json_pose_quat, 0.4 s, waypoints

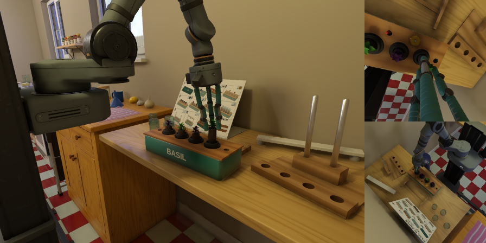R 431 -219 157, 8 -12 -99, 91 -40 12, 31. Base. Camera -111 -639 370, 66 69 -28, 72 -70 -2
{"arm": {"position": [0.431, -0.219, 0.157], "rotation": [0.069, 0.836, 0.545, 0.000], "gripper": 0.031}, "base": [0.000, 0.000, 0.000]}

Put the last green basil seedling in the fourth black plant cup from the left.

{"arm": {"position": [0.431, -0.219, 0.118], "rotation": [0.068, 0.835, 0.546, -0.002], "gripper": 0.030}}
